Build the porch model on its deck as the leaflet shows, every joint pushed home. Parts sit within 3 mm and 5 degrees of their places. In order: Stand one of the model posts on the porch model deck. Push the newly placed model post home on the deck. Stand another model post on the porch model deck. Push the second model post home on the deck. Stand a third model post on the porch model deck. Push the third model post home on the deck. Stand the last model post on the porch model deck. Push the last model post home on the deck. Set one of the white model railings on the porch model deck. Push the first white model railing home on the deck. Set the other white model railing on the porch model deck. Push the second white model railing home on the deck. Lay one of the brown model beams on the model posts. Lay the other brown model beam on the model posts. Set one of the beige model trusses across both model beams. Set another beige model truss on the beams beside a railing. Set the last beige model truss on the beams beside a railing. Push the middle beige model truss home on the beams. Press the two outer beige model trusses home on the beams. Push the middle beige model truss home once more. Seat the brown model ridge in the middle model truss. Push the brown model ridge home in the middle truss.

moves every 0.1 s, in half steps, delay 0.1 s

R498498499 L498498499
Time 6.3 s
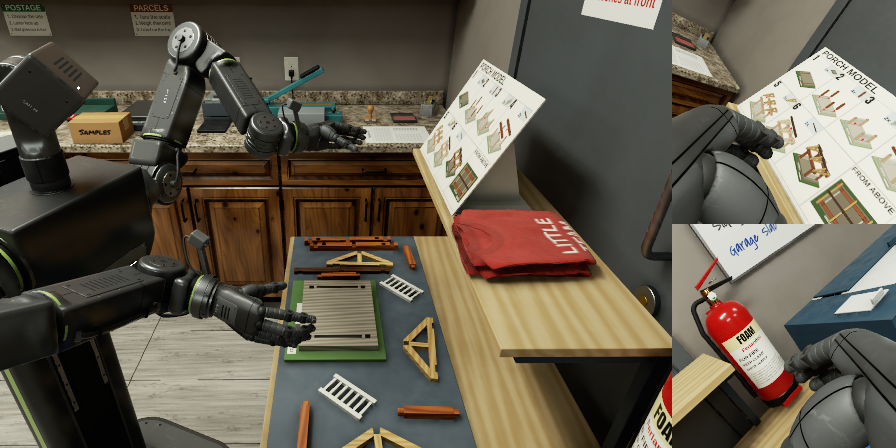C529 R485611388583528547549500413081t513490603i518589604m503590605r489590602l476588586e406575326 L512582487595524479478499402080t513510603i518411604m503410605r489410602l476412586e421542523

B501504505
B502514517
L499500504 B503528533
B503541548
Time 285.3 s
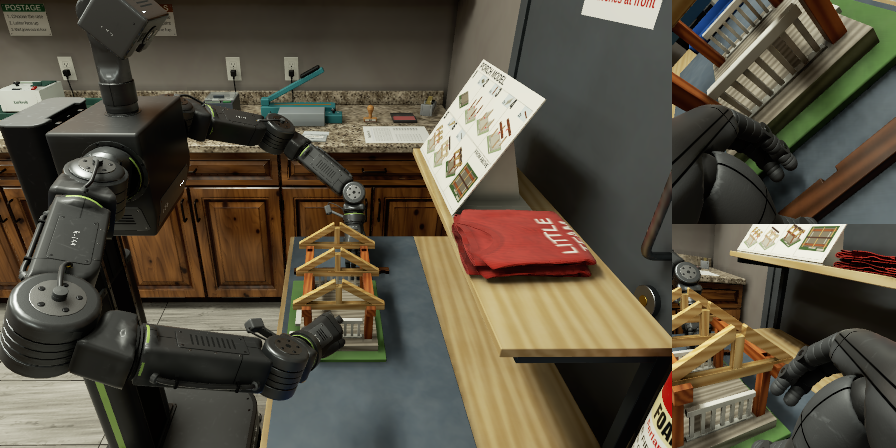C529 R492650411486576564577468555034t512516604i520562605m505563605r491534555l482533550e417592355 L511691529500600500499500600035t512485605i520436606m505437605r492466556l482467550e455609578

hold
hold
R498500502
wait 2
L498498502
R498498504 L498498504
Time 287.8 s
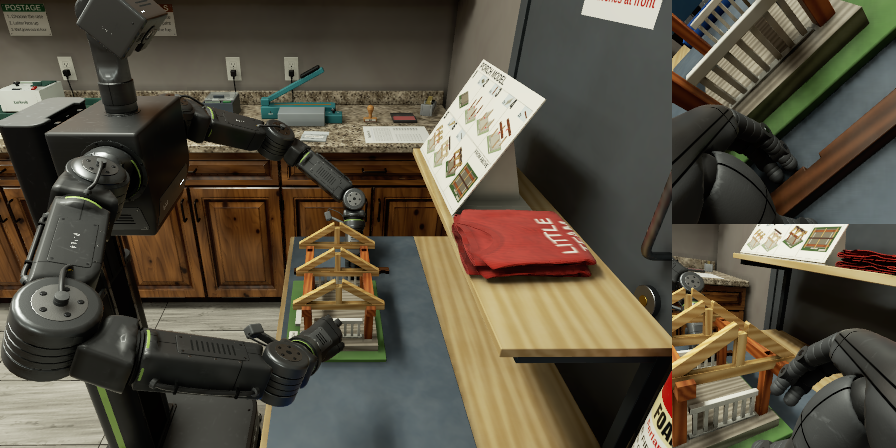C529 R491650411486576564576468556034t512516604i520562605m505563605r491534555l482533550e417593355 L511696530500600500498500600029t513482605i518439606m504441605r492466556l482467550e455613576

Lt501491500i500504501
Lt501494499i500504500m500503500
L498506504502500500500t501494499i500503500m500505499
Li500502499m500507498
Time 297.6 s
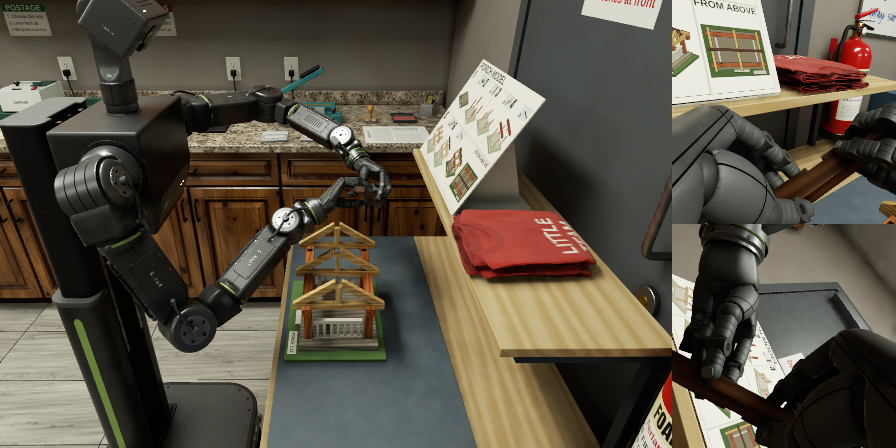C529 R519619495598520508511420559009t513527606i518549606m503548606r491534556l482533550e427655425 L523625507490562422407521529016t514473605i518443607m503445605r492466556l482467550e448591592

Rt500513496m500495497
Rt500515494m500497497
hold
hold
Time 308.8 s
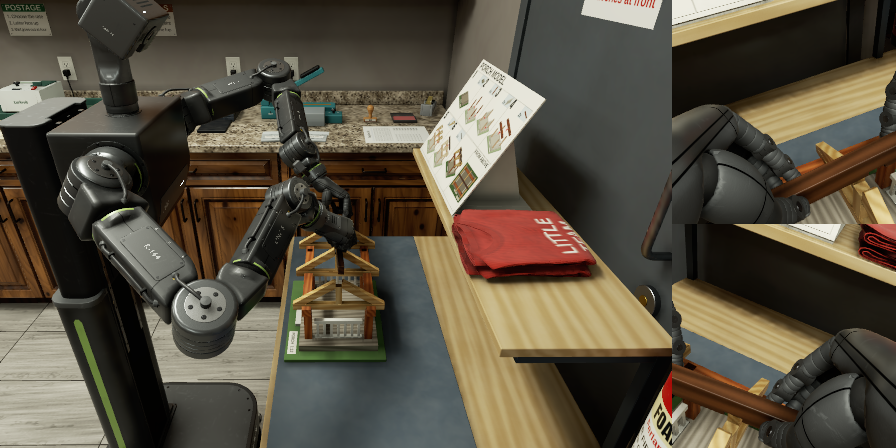C529 R502636471500590543600500500008t513530604i518549607m503550605r491534556l482533550e451615383 L501637495499588452400497497007t513470604i518450606m503450605r492466556l482467550e456572582

R496516500506506496500 L502510502506504496500
R496516502506506496500 L502512502506506496500
R498516502506504496500 L502510502506506496500
L500508502
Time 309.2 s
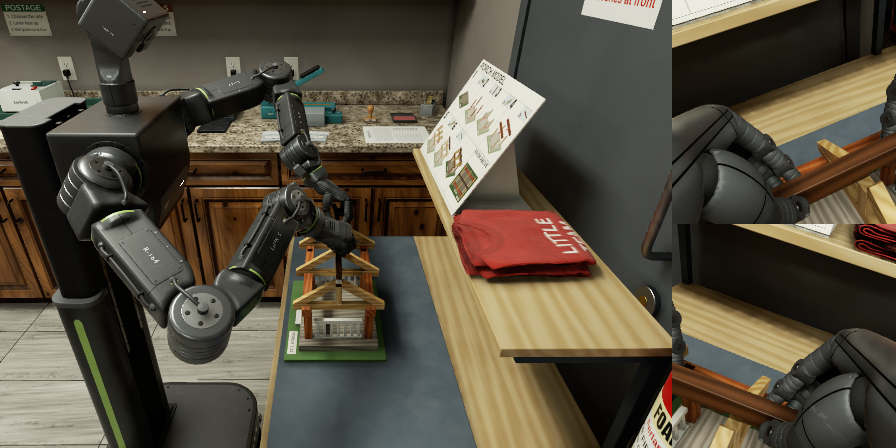C529 R502639471504589546600498497008t513530604i518549607m503550605r491534556l482533550e449618383 L502639495500589455400499500007t513470604i518450606m503450605r492466556l482467550e457572581

hold
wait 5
R498498502
hold
hold
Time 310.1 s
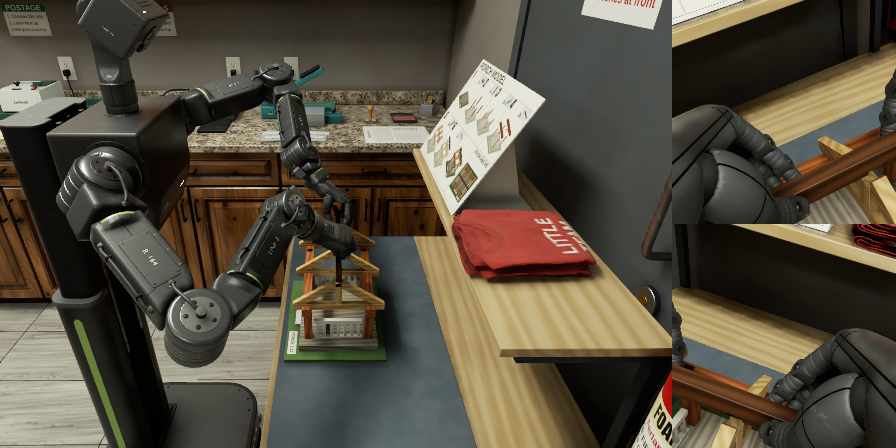C529 R502640472505588547600497496008t513530604i518549607m503550605r491534556l482533550e449618383 L502640495500590456400500501007t513470604i518450606m503450605r492466556l482467550e457572581

hold
R498500500502500498500 L496498500502500500500
R496502498
R496502498504500498500 L496500498504498498500
R496504498 L496502498
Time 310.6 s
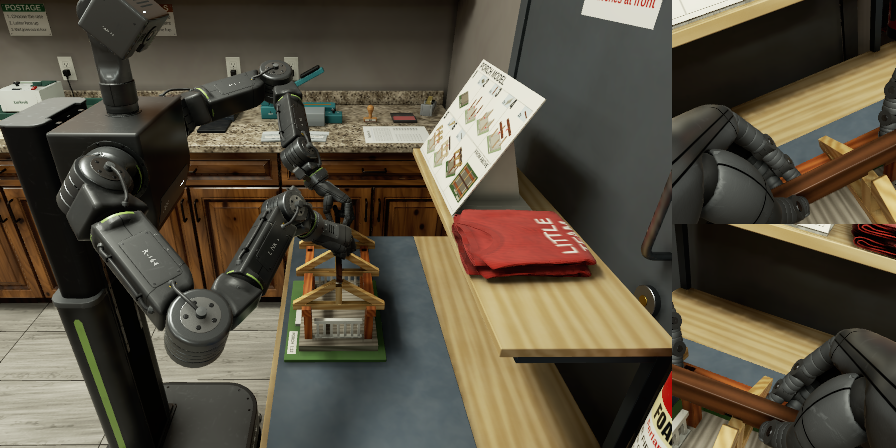C529 R502641472505588548600496496008t513530604i518549607m503550605r491534556l482533550e448619382 L502640495500590457400500501007t513470604i518450606m503450605r492466556l482467550e457572581

R498506498502498500500 L496504498
R498506500 L498506500e506498490
R498508500 L498508500e504500496
R498510500 L498510500
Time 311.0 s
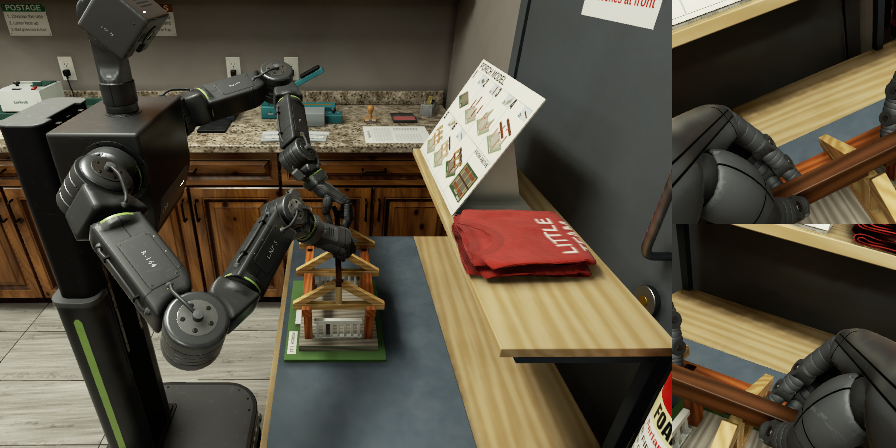C529 R502642471505587549600496497008t513530604i518550607m503550605r491534556l482533550e447619382 L502641495501591458400501500007t513470604i518450606m503450605r492466556l482467550e458572580

R498510500 L498512500
R498510500 L498510500
hold
hold
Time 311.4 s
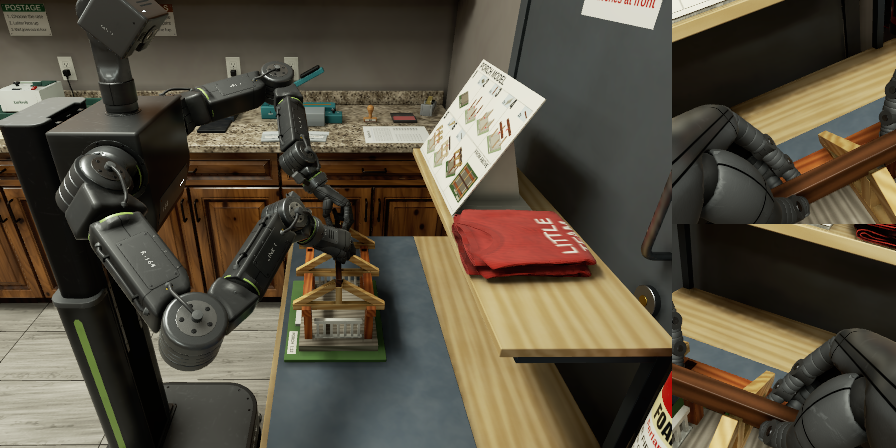C529 R502643471505587549600496497007t513530604i518550607m503550605r491534556l482533550e447620382 L502643495501591458400501500007t513470604i518450606m503450605r492466556l482467550e458573580

hold
hold
hold
hold
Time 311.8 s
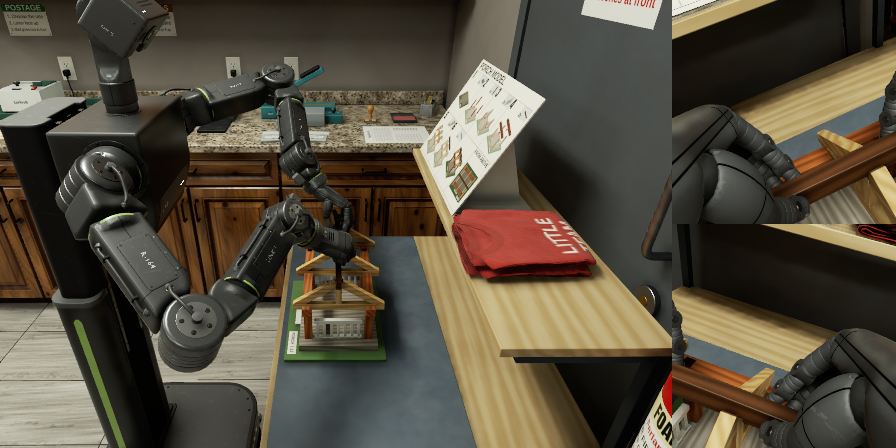C529 R502644471505587549600496497008t513530604i518550607m503550605r491534556l482533550e446620382 L502643495501591458400501500007t513470604i518450606m503450605r492466556l482467550e458574580

R498500502500500498500 L498500502
L498502502
R498502502498500498500 L498504502498500498500
R498502502 L496506502
hold
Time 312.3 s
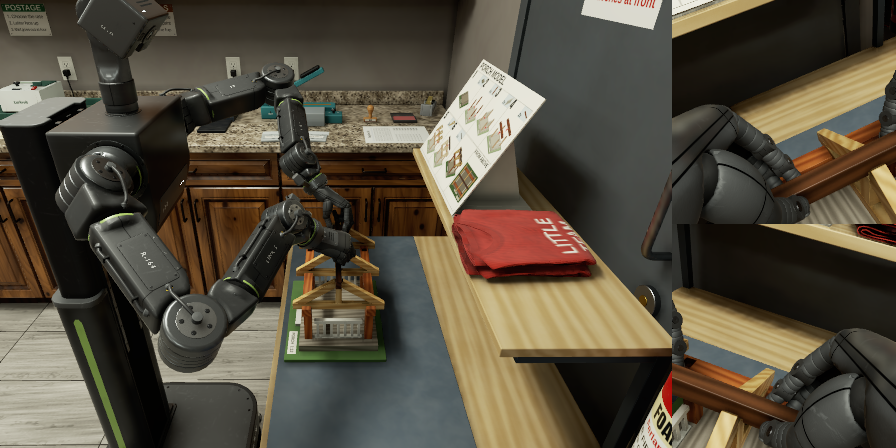C529 R502644471505587548600496497008t513530604i518550607m503550605r491534556l482533550e446620382 L502644495501591458400501500007t513470604i518450606m503450605r492466556l482467550e458574580

R498500502
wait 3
L500498502
hold
R500500502 L500498502502500502500
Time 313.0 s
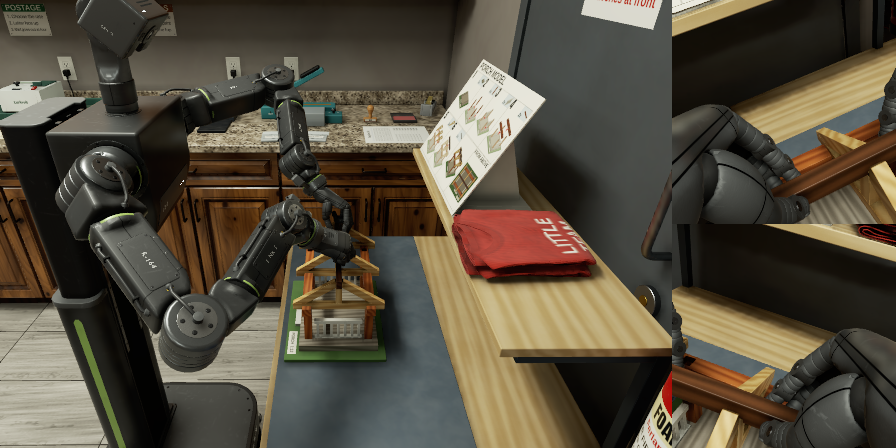C529 R502645472506588548600495497008t512530604i518550607m503550605r491534556l482533550e446620382 L502644495502590457400502500007t513470604i518450606m503450605r492466556l482467550e458575581

R500500502502500502500
hold
hold
hold
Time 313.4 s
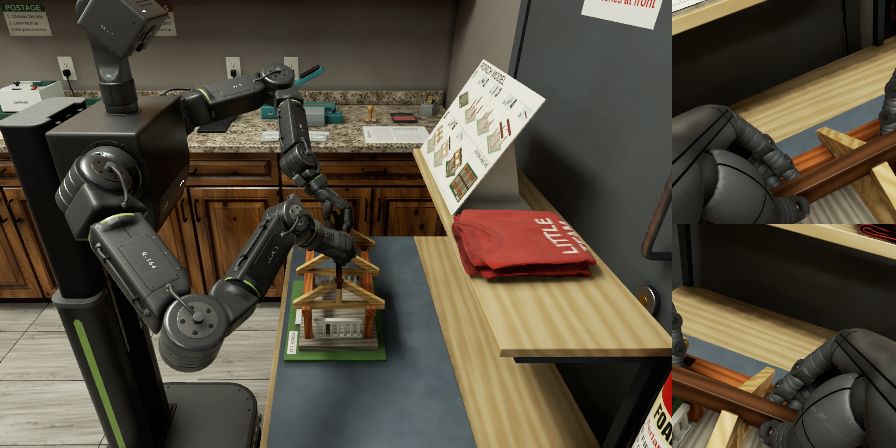C529 R502645472505587549600496497008t512530604i518550607m503550605r491534556l482533550e446620382 L502644495501591458400501500007t513470604i518450606m503450605r492466556l482467550e458574580

hold
R498500502 L498498502
R498502502502500500500 L498500502502498500500
R498506502 L498502502
R498508502 L498504502
R498508502 L498506502
hold
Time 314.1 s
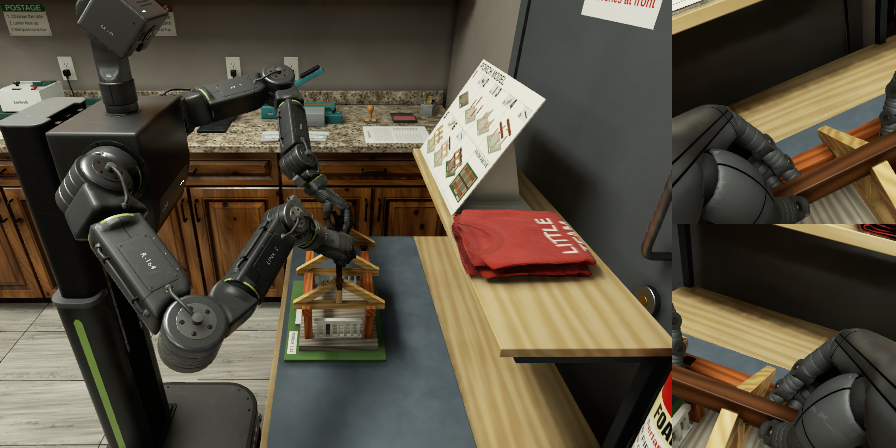C529 R502645472505587549600496497007t512530604i518550607m503550605r491534556l482533550e446621382 L502645495501591459400501499007t513470604i518450606m503450605r492466556l482467550e459575580

hold
hold
R498504500t499501500i499494498m500499500 Lt498499500i500507498m500501500
Ri500498499 Lt499500500i500502499
Rt500499500i500501500m500501500 Lt500500499i500499500m500499500
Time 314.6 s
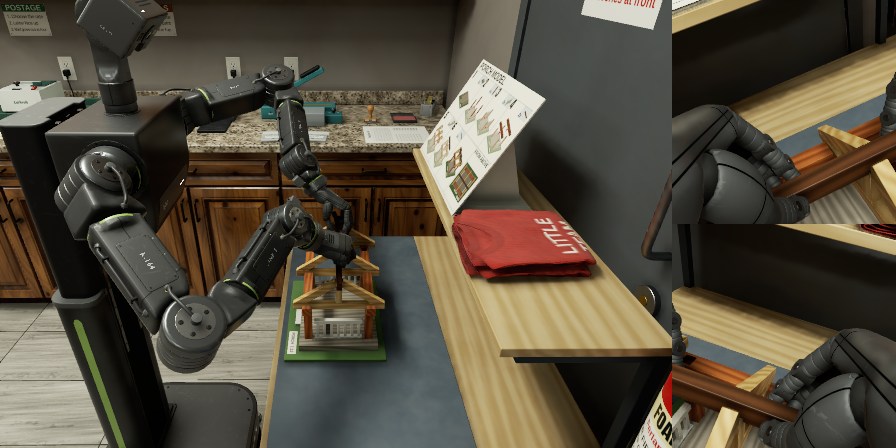C529 R502646472505587549600496497009t513529605i518549606m503550605r491534556l482533550e446621382 L502645496501591459400501499008t513471605i518451606m503450605r492466556l482467550e459575580

Ri500502500 Lt500500499i499498500m500498500
Rt500499499i500503500m500502500 Lt500500499i499497500m500497500
Rt500499500i499503500m500503500 Lt500502500i499497500m500497500
Rt500495500i499507500m500506500 Lt500506500i500493500m500494500
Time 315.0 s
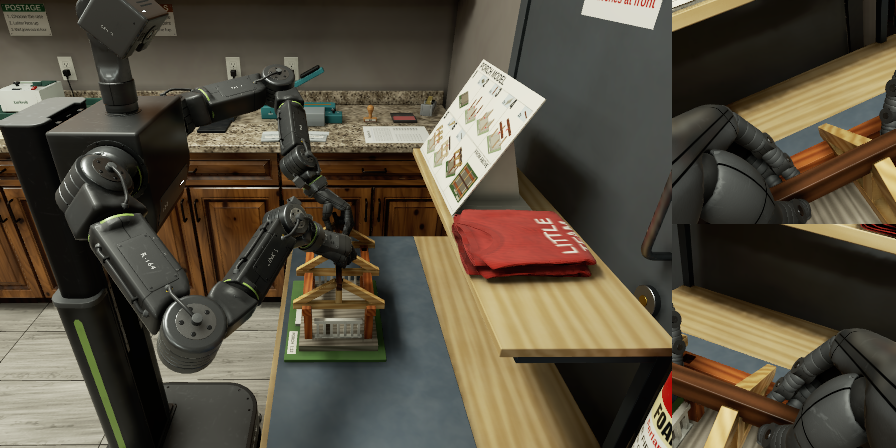C529 R502646472505587549600496497012t512527604i518552606m503552605r491534556l482533550e446621382 L502646496501591459400501499012t513472604i517448606m503447605r492466556l482467550e459575580

Rt500491500i500510499m501510500 Lt500508500i501492500m501493500
Ri502508499m502507500 Li502494499m502495500
Ri502504499m502503500
Li502500499
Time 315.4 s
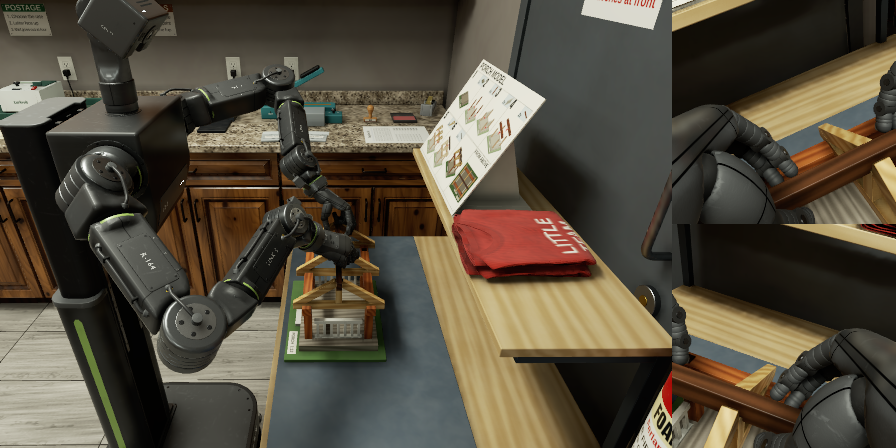C529 R502646472505587549600496497029t512519604i519561605m504561605r491534556l482533550e446621382 L502646496501591459400501499026t513480604i518440605m504441605r492466556l482467550e459575580

Li501500500
hold
Rr500499500
R498498500 L498498500
R496486494 L498486506500502500500m501500500
R494472482 L498472512500504500500
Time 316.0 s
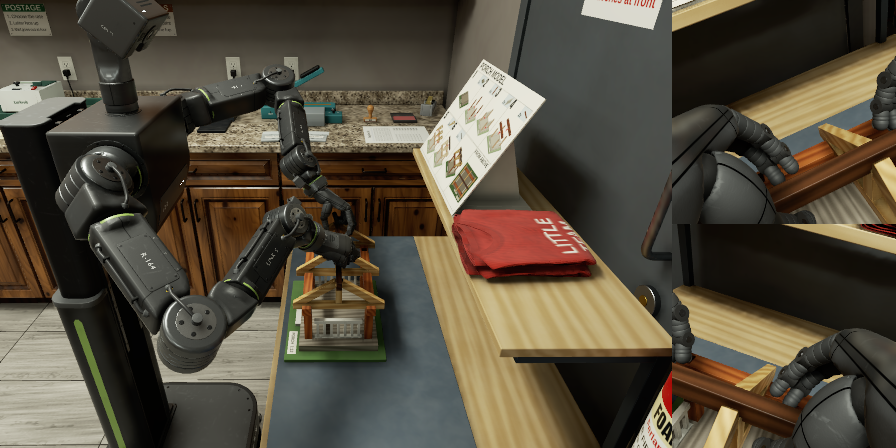C529 R502646472504587549600497497030t512518604i519561605m505560605r492533556l482533550e446621382 L502645496501591459400501499027t513481604i520440605m505441605r492466556l482467550e458575580

R490458456502492496500 L498464514502512498500
R488456430504484494500r500501500 L496464510504522496500e484462510
R484464408508474490500 L498472504508532492500
R480478394510466490500 L500480496508538490500e492474502
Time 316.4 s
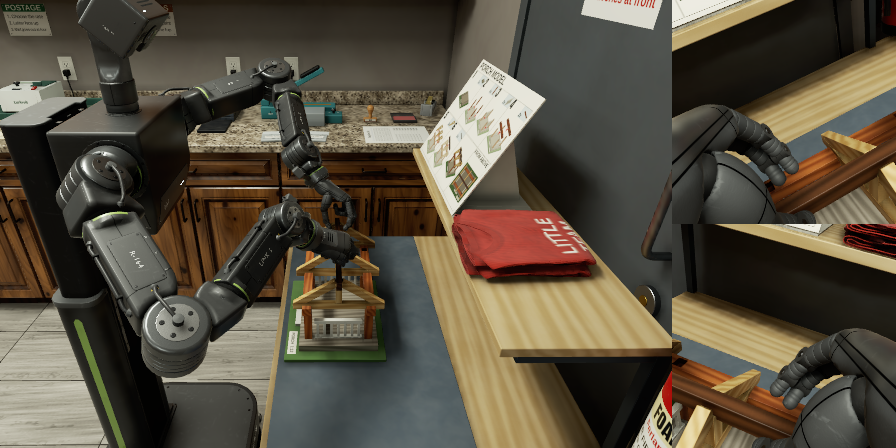C529 R501639462503586551600493505030t512518604i519561605m505560605r492534556l482533550e439614372 L502639498498592461401503510027t513481604i520440605m506441605r492466556l482467550e455569582

R477494384512460488500 L500488490510542490500e498486498
R477504378514458486500 L500492486510544492500e502486494
R479512378514458486500 L498494484510544492500e506486488
R483516378514462484500 L498494484510544490500e508488486
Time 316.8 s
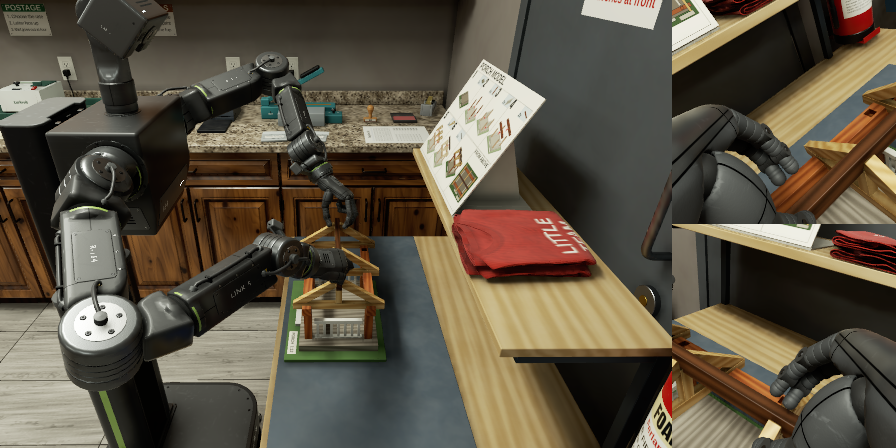C529 R496639442495582557595486529030t512518604i519561605m505560605r492534556l482533551e422601358 L502638496494594468407506535027t513481604i520440605m506441605r492466556l482467550e455566582

R485522380514464484500 L500494480508544490500e510492484
R483528384514462484500 L500492478510546490500e512490480
R483532394514460484500 L500492474510546490500e516492474
R482534406514462484500 L498492474510546490500e516496476
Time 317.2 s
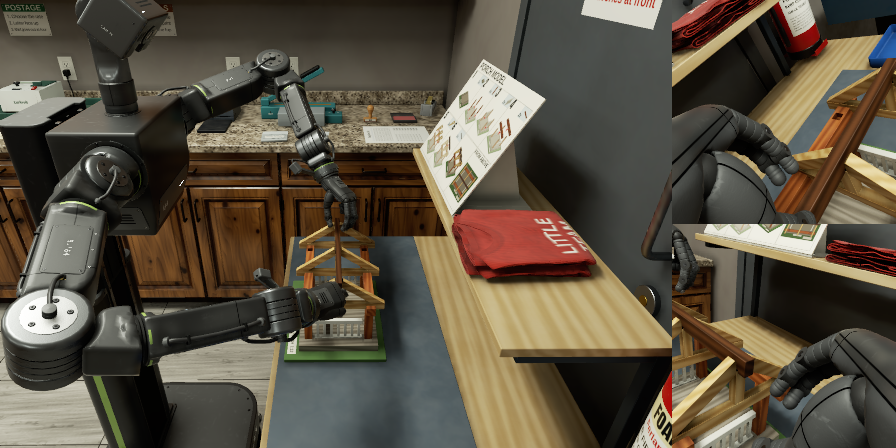C529 R494644424490579561586477545030t512518604i519561605m505560605r492534556l482533551e415598355 L502637493492596474418508556027t513481604i520440605m506441605r492466556l482467550e457565580

R484534430510472488500e498532506 L498494472510546490500e518508480
R488532454506482492500e500528506 L498494472508548490500e518516480
R492522476 L496494472508548490500e520526480
R494512492 L496496474510548490500e520530480
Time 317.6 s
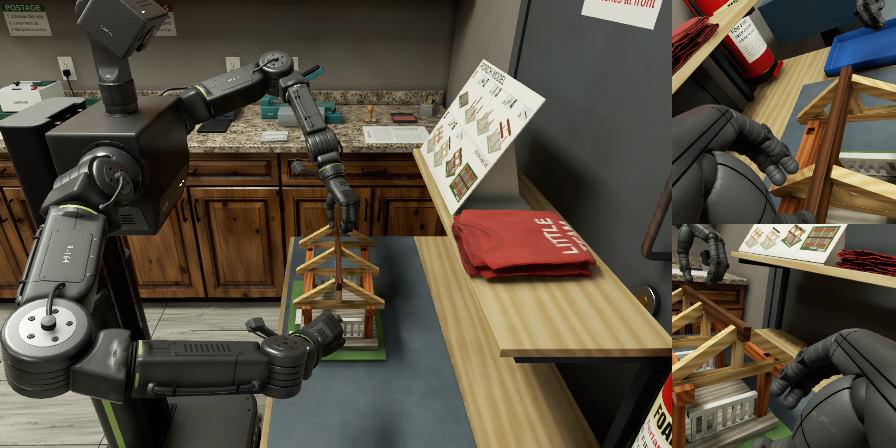C529 R492649412485576563577468556030t512518604i519561605m505560605r492534556l482533551e413601356 L502636488491598482437508577027t513481604i520440605m506441605r492466556l482467550e459566576

L496498476510548490500e520536482
L496498476510548490500
R498498502 L496500476510548490500
L496502478510548490500
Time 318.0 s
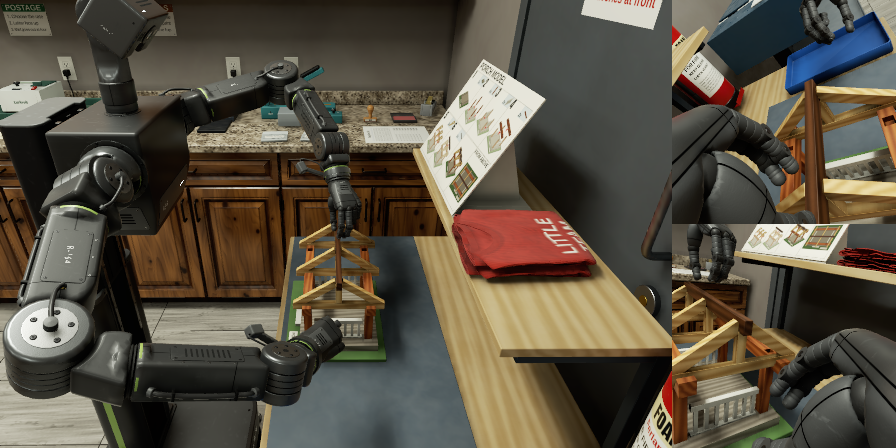C529 R491650411485576563576468556030t512518604i519561605m505560605r492534556l482533551e413602356 L502636483493599492464506593027t513481604i520440605m506441605r492466556l482467550e464572571

L496504480510548490500
L496506484508546490500
L496510486506540490500
L496512490506530492500
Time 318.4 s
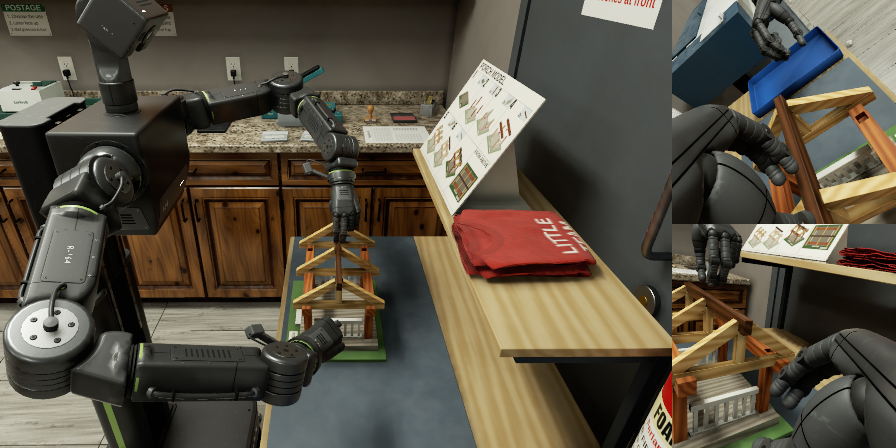C529 R491650411485576563576468556030t512518604i519561605m505560605r492534556l482533551e413602356 L502637480497600498488502599027t513481604i520440605m506441605r492466556l482467550e466576568

L496510496504518496500
hold
L498502502
hold
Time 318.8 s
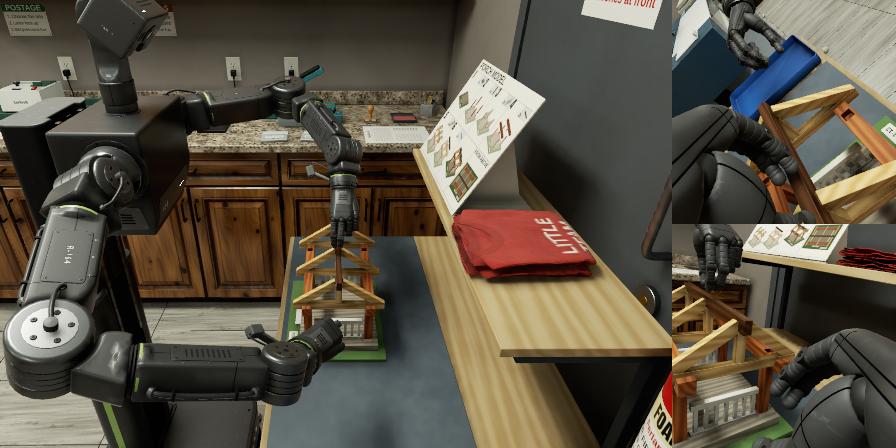C529 R491650411485576563576468556030t512518604i519561605m505560605r492534556l482533551e413602356 L502639479499600500499500600027t513481604i520440605m506441605r492466556l482467550e468579565

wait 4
R498498504
hold
hold
hold
L500508504500500498500
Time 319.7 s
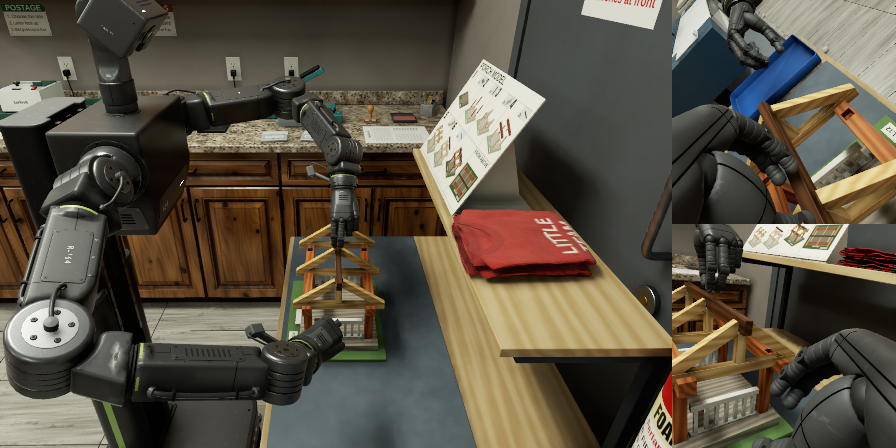C529 R491650411485576563576468556030t512518604i519561605m505560605r492534556l482533551e413602356 L502639479499600500499500600027t513481604i520440605m506441605r492466556l482467550e468579565

L500516504e502504496
L500520504
L498518502
L498516502
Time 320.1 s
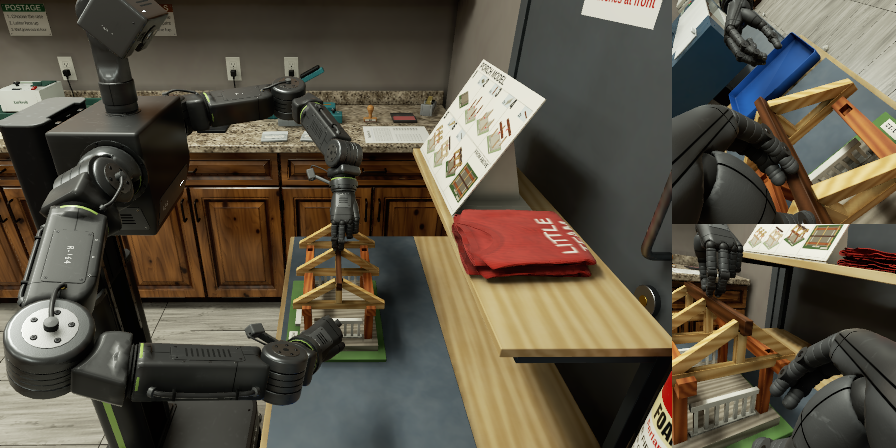C529 R491650411485576563576468556030t512518604i519561605m505560605r492534556l482533551e413602356 L502641479500600500499500600027t513481604i520440605m506441605r492466556l482467550e468579565

L498520502
L498524502
L498530504500500500500t500493499i500503499m499503499r500500499l500500499
L500528504t501486497i500506499m499507498r500500497l501500498
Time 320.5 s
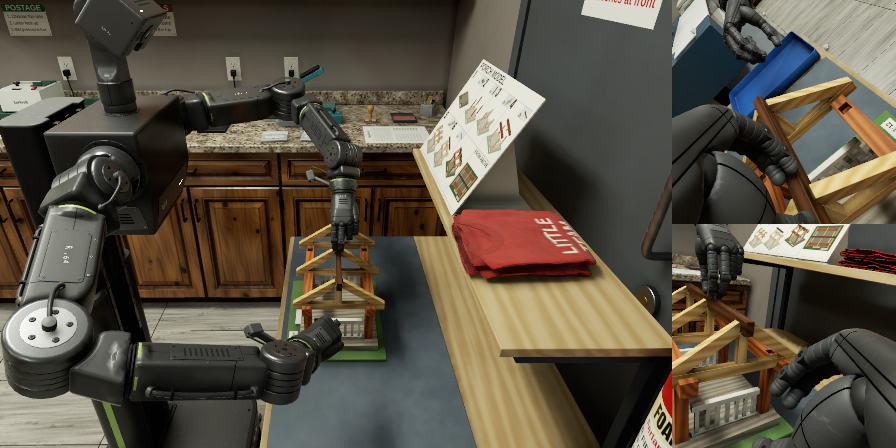C529 R491650411485576563576468556030t512518604i519561605m505560605r492534556l482533551e413602356 L502642479500600500499500600027t513481604i519441605m506441605r492466556l482467550e468580564

Lt501480495i499509498m499509497
L498524504i499510498l501500498
L498516506t501490498m500502500r500500498l500500498
L500506510t499516504i501496502m501491503r500500502l500500501
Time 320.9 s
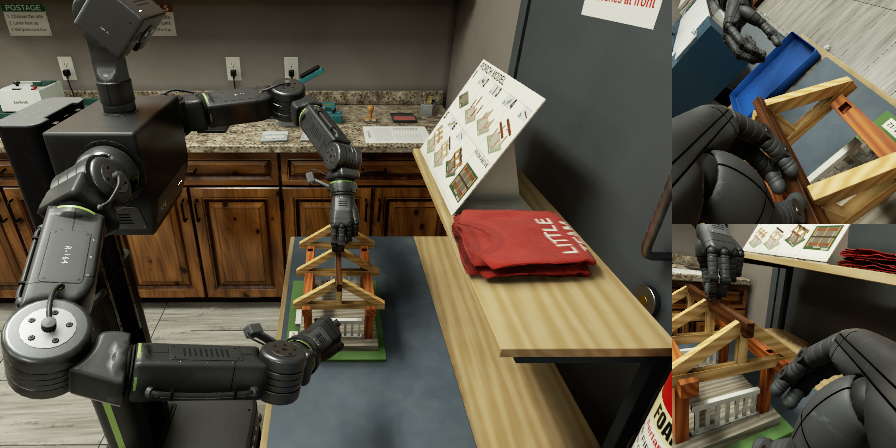C529 R491650411485576563576468556030t512518604i519561605m505560605r492534556l482533551e413602356 L502642478501600499499501600006t514465600i519444603m505449602r492466553l483467548e468581564

L498500512i501493503r500500502
L498500510i501493503
Lt499511502i500495502m500495501r500500501l500500501
Lt499508502i500496502
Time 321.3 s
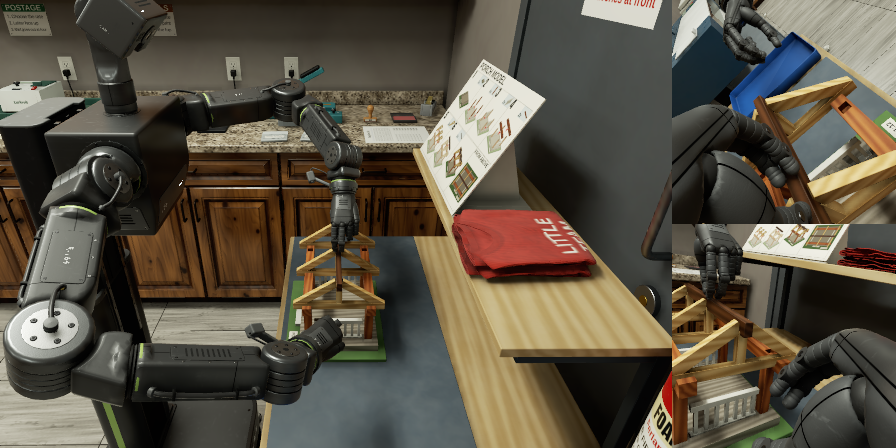C529 R492650412485576563576468556030t512518604i519561605m505560605r492534556l482533551e413602356 L502642480500600499499501600024t513478604i520440605m505441605r492466555l483467549e468580565

Lt500506501m500499500
Lt500505501m500501500
hold
L498506502
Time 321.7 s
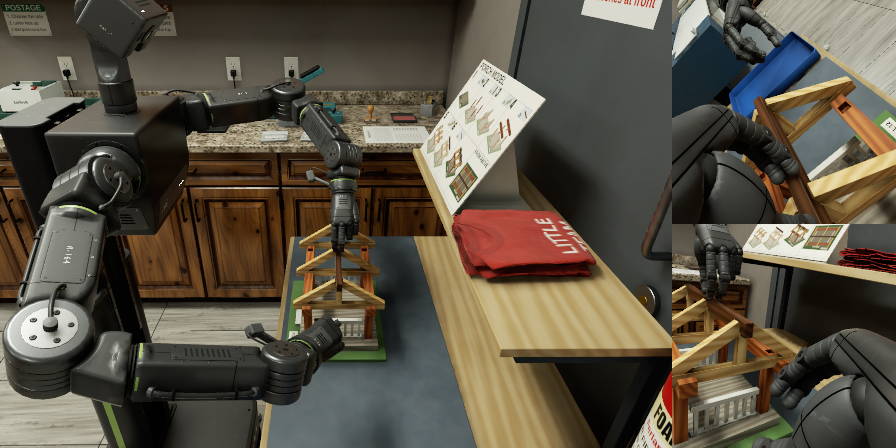C529 R491650411485576563576468556030t512518604i519561605m505560605r492534556l482533551e413602356 L502642479500600500499500600030t512483605i520441606m505440605r492466555l482467550e468580565

L498506500t500501500i501496500
L498508500
L498508498t500499500i501495500
hold
Lt500498500
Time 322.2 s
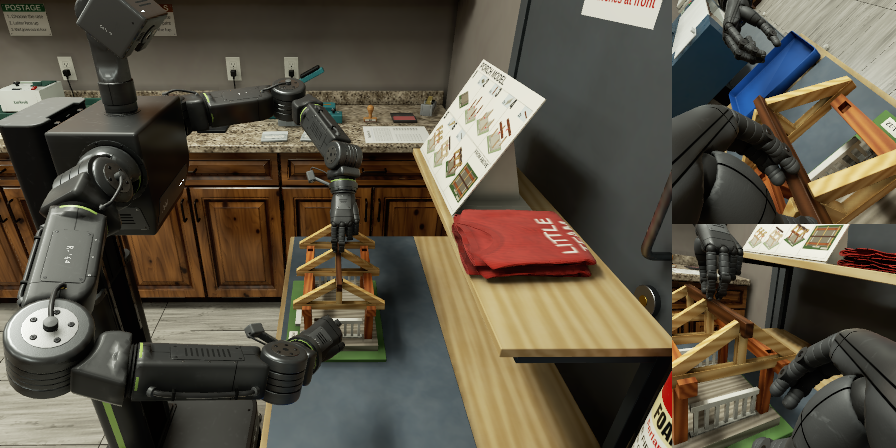C529 R491650411485576563576468556030t512518604i519561605m505560605r492534556l482533551e413602356 L502642479500600500499500600031t513484605i520440606m505440605r492466555l482467550e468580565

Lt500497500
Li500497500
Lt500496499
Lt500496499i500498500
Lt500498499i500496500m500497500
L498498502498498500500
L496488504496496502500i500495500
L496478514492490506500
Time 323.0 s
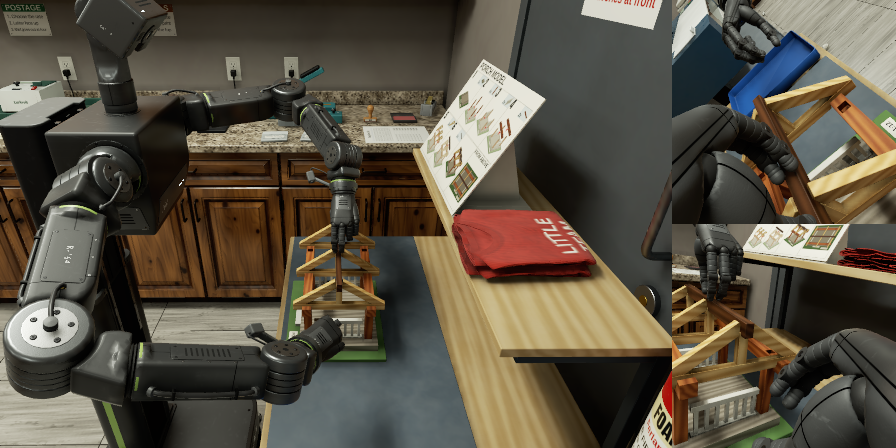C529 R491650411485576563576468556030t512518604i519561605m505560605r492534556l482533551e413602356 L502642479500600500498500600033t513483604i520436605m505438605r492466555l482467550e468580565

L494470528486482510500t500501500i500501500e482496538
L490472546480474514500i500503500e470498558
L488478564476470516500
L486488582476468518500
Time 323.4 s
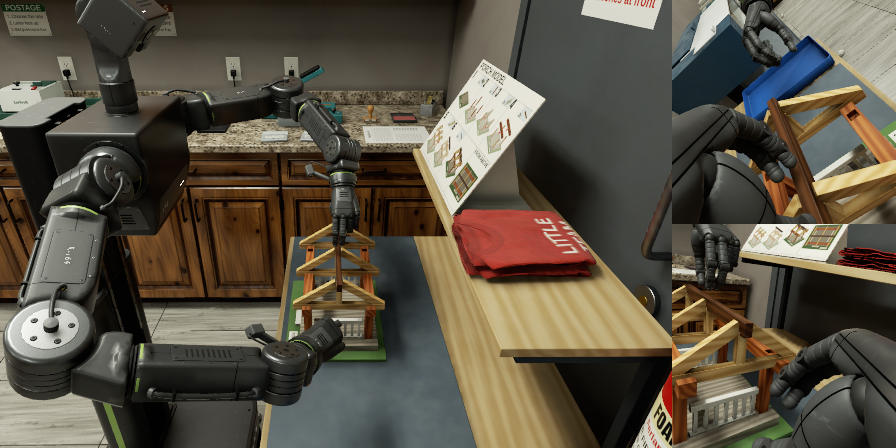C529 R492650411485576563576468556030t512518604i519561605m505560605r492534556l482533551e413602356 L502638482496600493490506599033t513483604i520436605m505438605r492466555l482467550e465579571

L484496598474466518500i500501500
L481504612474466518500
L477510622474466518500e408532594
L475516628476468518500
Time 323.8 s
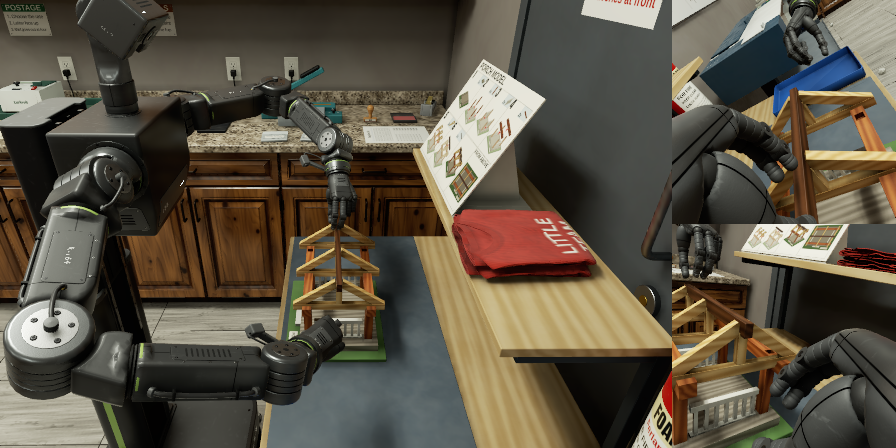C529 R492650411485576563576468556030t512518604i519561605m505560605r492534556l482533551e413602356 L499637500488596474466521592033t513483604i520437605m505438605r492466555l482467550e449585591

L475520632476468520500
L475524630476468520500
L477528628476466518500
L477530620476466518500
